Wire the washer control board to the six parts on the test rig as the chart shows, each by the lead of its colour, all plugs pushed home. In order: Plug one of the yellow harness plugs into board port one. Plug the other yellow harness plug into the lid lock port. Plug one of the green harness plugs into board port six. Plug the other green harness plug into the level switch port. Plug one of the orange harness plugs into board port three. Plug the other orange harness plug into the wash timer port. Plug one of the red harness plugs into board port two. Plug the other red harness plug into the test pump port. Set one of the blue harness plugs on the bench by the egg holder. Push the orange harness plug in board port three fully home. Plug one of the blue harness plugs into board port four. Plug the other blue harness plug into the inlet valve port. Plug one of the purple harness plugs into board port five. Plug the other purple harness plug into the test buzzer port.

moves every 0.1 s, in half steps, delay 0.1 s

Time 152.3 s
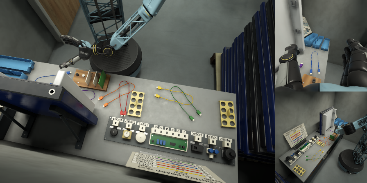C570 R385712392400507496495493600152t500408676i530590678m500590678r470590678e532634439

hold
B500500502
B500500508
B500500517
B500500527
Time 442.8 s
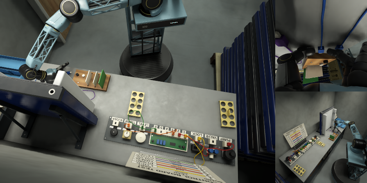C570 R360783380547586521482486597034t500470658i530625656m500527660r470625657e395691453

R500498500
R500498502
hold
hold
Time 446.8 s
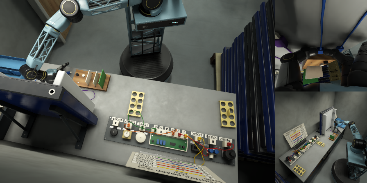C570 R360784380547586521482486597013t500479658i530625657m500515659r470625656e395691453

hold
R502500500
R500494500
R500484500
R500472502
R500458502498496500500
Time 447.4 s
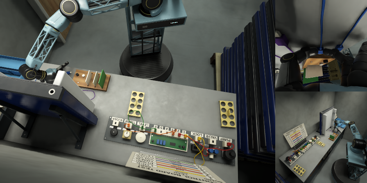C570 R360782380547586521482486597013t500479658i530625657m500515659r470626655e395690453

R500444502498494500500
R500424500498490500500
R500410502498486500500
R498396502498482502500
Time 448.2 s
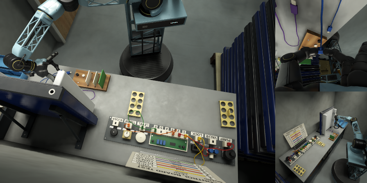C570 R360751381541587527465488593013t500479658i530625657m500515659r470626655e396671455

R500434504500484500500
R500432504498484500500
R500432504498484502500e515442491
R500430504500484502500e519440490
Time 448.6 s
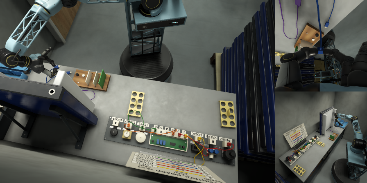C570 R359736382537588530454489588013t500479658i530625657m500515659r470626655e398663455

R500428502500484502500e517450490
R497432506500484500500e517456494
R497432508498482500500e523444492
R501428506498482500500e523444492
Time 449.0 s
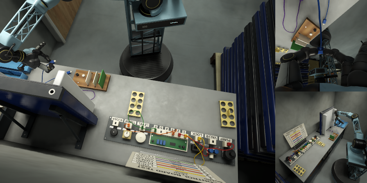C570 R359722383533588534445489582013t500479658i530625657m500515659r470626655e401652454

R501428506498482502500
R499430508500484502500
R499432508500484500500e527452493
R499430508500482500500e529448491
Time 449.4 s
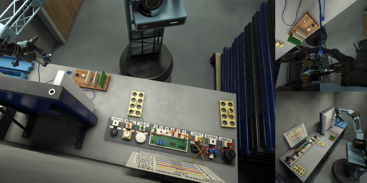C570 R359708385528589536435489575013t500479658i530625657m500515659r470626655e405642454

R501430508500482500500
R499430512500482502500
R499432510498482500500e526458501
R501432510498482500500e531452495
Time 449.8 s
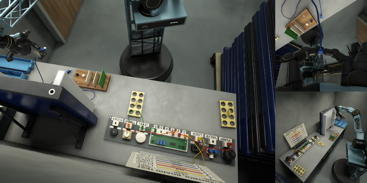C570 R358694386522589539426489566013t500479658i530625657m500515659r470626655e410633453

R501430510498482500500e528456497
R499430510500482502500
R499430512500480500500
R501430510500480500500e529464495
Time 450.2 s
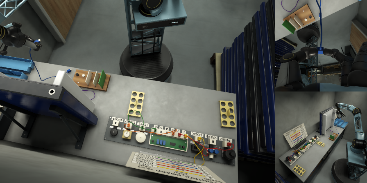C570 R358680389517590540418490557013t500479658i530625657m500515659r470626655e415624452

R501432510498482500500e533458495
R503432510498482502500e532458497
R503432510498482500500e530464497
R503432510500480500500e533464493
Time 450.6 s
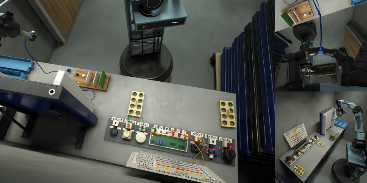C570 R358667391511590541411491545013t500479658i530625657m500515659r470626655e421616452

R503430508500480500500e537462490
R505430509500480502500e541460490
R507432509498482500500e541462488
R510432505498482500500e541464488
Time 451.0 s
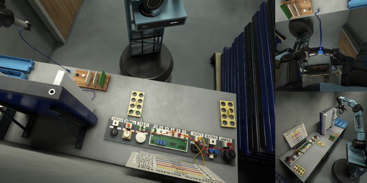C570 R359653393506591542406491533013t500479658i530625657m500515659r470626655e428609450

R509428507498480500500e543464488
R518410506498474500500e556458487
R529394507498468500500e565450490
R544392502498464500500e568448503
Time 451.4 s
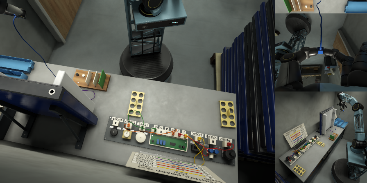C570 R361640394501591541402492520013t500479658i530625657m500515659r470626655e437601448

R552406501498462500500
R559424496498462500500
R571440491500464500500
R584456484500466498500
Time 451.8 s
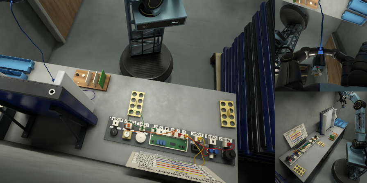C570 R372619394490592538401492491013t500479658i530625657m500515659r470626655e449591450

R593470479498466498500
R601484476498464498500
R607490474498466498500
R595496475498472498500
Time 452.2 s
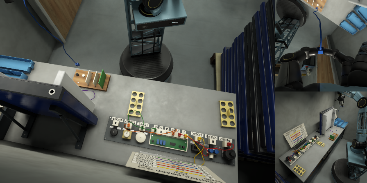C570 R391614389481592534406493467013t500479658i530625657m500515659r470626655e463580457

R575498477498480498500
R560500482498482498500
R562498482498484498500
R566498482498484498500e530486517
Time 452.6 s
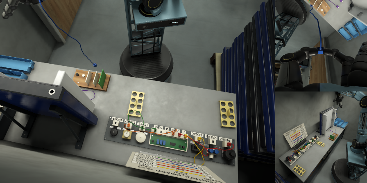C570 R406614385477592530412494453013t500479658i530625657m500515659r470626655e475575462

R566498480500482498500e531488515
R564500480500482498500
R566498480498484498500
R566498480498484498500
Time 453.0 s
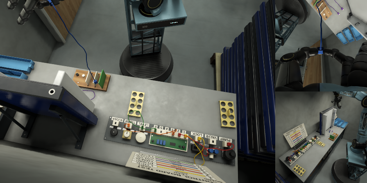C570 R419614381474592528418494442013t500479658i530625657m500515659r470626655e482572465

R564498482500482498500
R566500480500482498500
R568500479498482498500
R568498481498482498500
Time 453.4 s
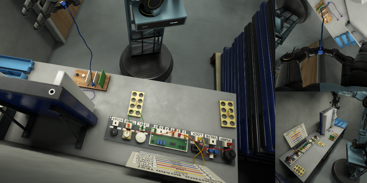C570 R432614376471593524426495433013t500479658i530625657m500515659r470626655e489570467

R566498480500484498500
R566500480500484498500
R566500478500482498500
R566498480498482498500
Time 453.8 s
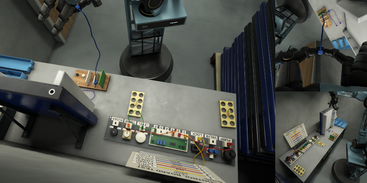C570 R446614372470593521435495425013t500479658i530625657m500515659r470626655e495568468

R568498481498482498500
R566500480500484498500
R562500482500484498500
R539500488
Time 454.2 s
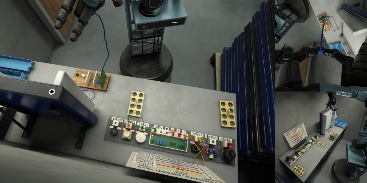C570 R459614368468593517444496417013t500479658i530625657m500515659r470626655e500567469

R517498496500496500500
hold
hold
hold
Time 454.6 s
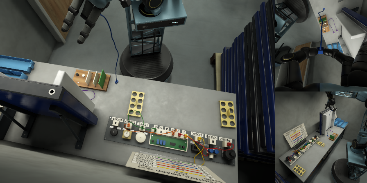C570 R462614367467593516447496415013t500479658i530625657m500515659r470626655e501567469

hold
hold
hold
R525500492498492498500
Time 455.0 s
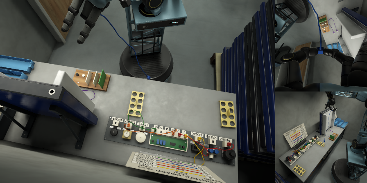C570 R462614367468593516447496415013t500479658i530625657m500515659r470626655e501567469

R550500485498486498500
R568498481500482500500
R568500479500482500500
R564500478500482498500
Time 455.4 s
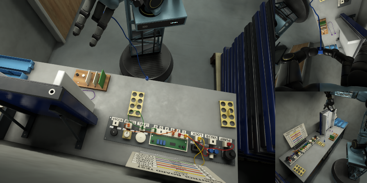C570 R472614364466593512455496411013t500479658i530625657m500515659r470626655e503567469

R562500480500482498500
R562500480500482498500
R562502480500484498500
R564502480500484498500e489504487
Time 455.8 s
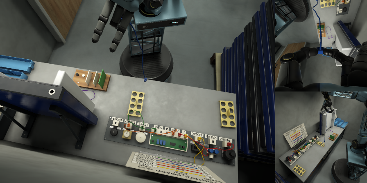C570 R485614360466594508467496406013t500479658i530625657m500515659r470626655e504567468

R562502480500486500500
R560502480500486500500
R560504480500486498500
R560506482500488498500
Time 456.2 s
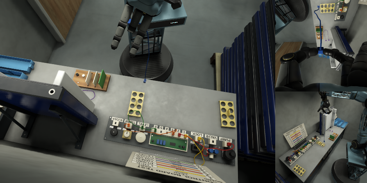C570 R497614355465594505476497403013t500479658i530625657m500515659r470626655e502568464

R560506482500490498500
R560508482500490498500
R562510480500490498500
R579516478500490500500
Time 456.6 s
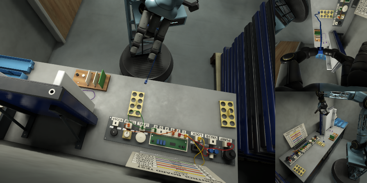C570 R509616351466594503484497401013t500479658i530625657m500515659r470626655e501569459

R599522470500490500500
R612530467500490498500
R610532467500494498500
R603536472
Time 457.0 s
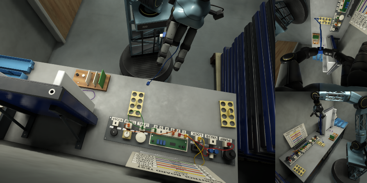C570 R526620346466594501490497401013t500479658i530625657m500515659r470626655e499573448

R603538472502498500500
R599538472
R595538471
R589538473500500498500
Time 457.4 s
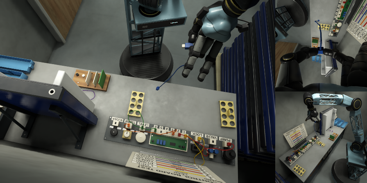C570 R549628340465594502491498400013t500479658i530625657m500515659r470626655e503579431

R585538474
R579536476
R575534477
R570530479500500500500
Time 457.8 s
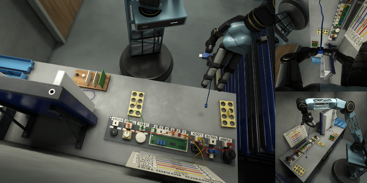C570 R564634335466594502491499400013t500479658i530625657m500515659r470626655e510586417

R568526481502500500500
R562520480
R554516483
R541510488
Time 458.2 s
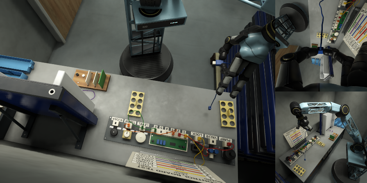C570 R579640330466594503491500400013t500479658i530625657m500515659r470626655e520593407

R529508491500498498500
R517504496
hold
R500498500500500500500
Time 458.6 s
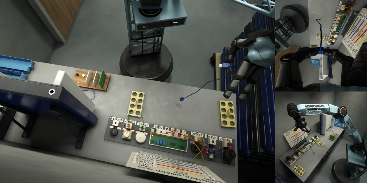C570 R585641329466594503492500400013t500479658i530625657m500515659r470626655e525597404

hold
hold
hold
hold
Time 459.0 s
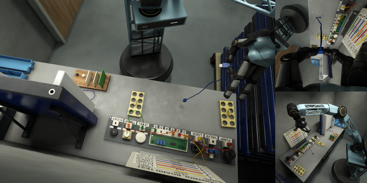C570 R584641329466594503492500400013t500479658i530625657m500515659r470626655e525597404

hold
hold
hold
hold
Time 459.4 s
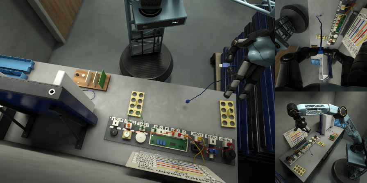C570 R584641329466594503492500400013t500479658i530625657m500515659r470626655e525597404

hold
hold
hold
hold
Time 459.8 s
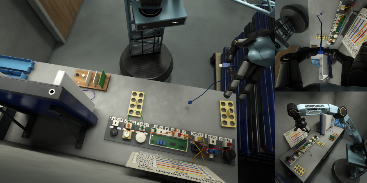C570 R584641329466594503492500400013t500479658i530625657m500515659r470626655e525597404

hold
hold
hold
hold
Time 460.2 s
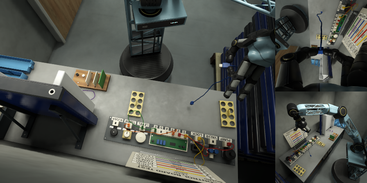C570 R584641329466594503492500400013t500479658i530625657m500515659r470626655e525597404

hold
hold
hold
hold
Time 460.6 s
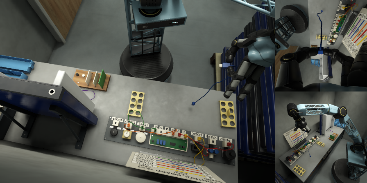C570 R584641329466594503492500400013t500479658i530625657m500515659r470626655e525597404

hold
hold
hold
hold
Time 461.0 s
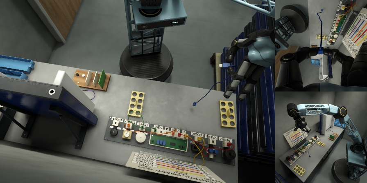C570 R584641329466594503492500400013t500479658i530625657m500515659r470626655e525597404

hold
hold
hold
hold
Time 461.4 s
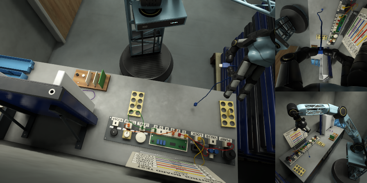C570 R584641329466594503492500400013t500479658i530625657m500515659r470626655e525597404

hold
hold
hold
hold
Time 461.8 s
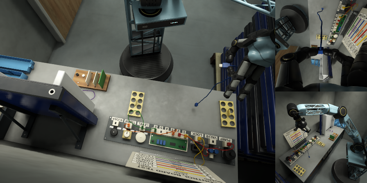C570 R584641329466594503492500400013t500479658i530625657m500515659r470626655e525597404

hold
hold
hold
hold
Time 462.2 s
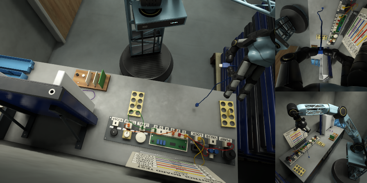C570 R584641329466594503492500400013t500479658i530625657m500515659r470626655e525597404

hold
hold
hold
hold
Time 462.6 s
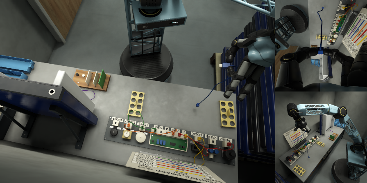C570 R584641329466594503492500400013t500479658i530625657m500515659r470626655e525597404

hold
hold
hold
hold
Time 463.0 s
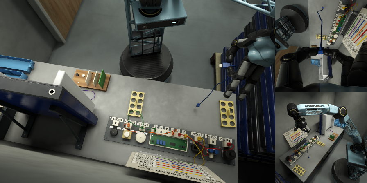C570 R584641329466594503492500400013t500479658i530625657m500515659r470626655e525597404

hold
hold
hold
hold
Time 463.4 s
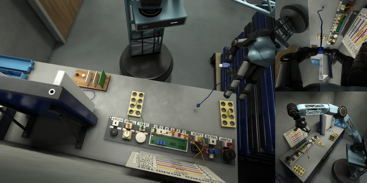C570 R584641329466594503492500400013t500479658i530625657m500515659r470626655e525597404

hold
hold
hold
hold
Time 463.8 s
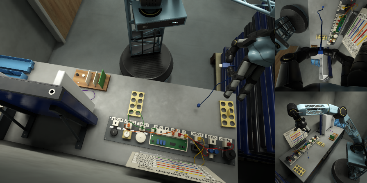C570 R584641329466594503492500400013t500479658i530625657m500515659r470626655e525597404

hold
R500506500
R498512500
R496524498
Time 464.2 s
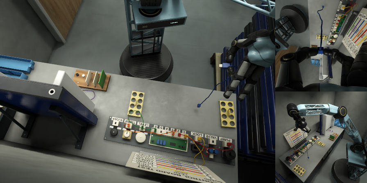C570 R585642329466594503492500400013t500479658i530625657m500515659r470626655e525597404

R493532493
R489546487
R482554478
R473560469
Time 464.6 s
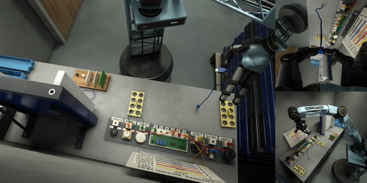C570 R583648327466594503492500400013t500479658i530625657m500515659r470626655e523598402

R464562458500502496500
R457568450499502492500
R446572440497502486500
R440574434496502476500e431520483
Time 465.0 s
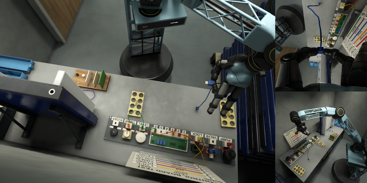C570 R576663318469595504491501400013t500479658i530625657m500515659r470626655e518601398

R436580431497502468500e419520486
R435586429496504459500e406520493
R436588433493506451500
R438586438491506447500
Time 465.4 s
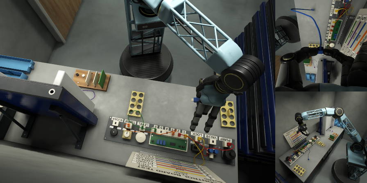C570 R564680304490600502489501401013t500479658i530625657m500515659r470626655e503606394

R441584442491506445500
R449584447492506443500
R454586453492506441500
R458582462490506441500e361594500
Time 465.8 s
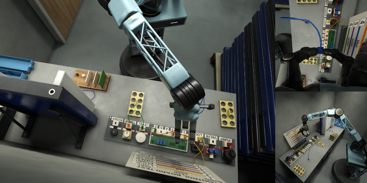C570 R554697293526596497486501401013t500479658i530625657m500515659r470626655e478617392

R465576468491506445500e375598504
R472568475491506451500e387606503
R476568478492506455500e397616504
R478568482492506457500e407622505
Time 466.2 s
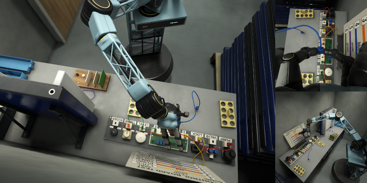C570 R548712286557582491483501401013t500479658i530625657m500515659r470626655e454636392

R481570484492506459500e419626506
R487574489492504463500
R487584491493504467500
R491592491495504469500
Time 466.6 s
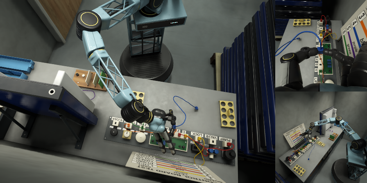C570 R545726283576564485481500402013t500479658i530625657m500515659r470626655e438660393

R491600493497504474500e467632507
R494604495496502480500
R498598498
R500586500e498602504
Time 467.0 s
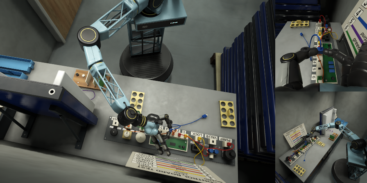C570 R543743282584551483479501402013t500479658i530625657m500515659r470626655e431686394

R500566500e499594508
R500550502e499578510
R500530500e501554508
R502518500e501538506
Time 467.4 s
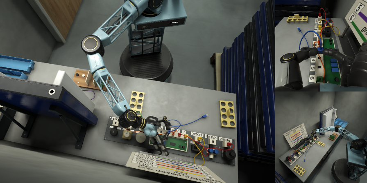C570 R543758282585550482479501402013t500479658i530625657m500515659r470626655e431705395

R500510500e502520502
Re500504502
hold
hold
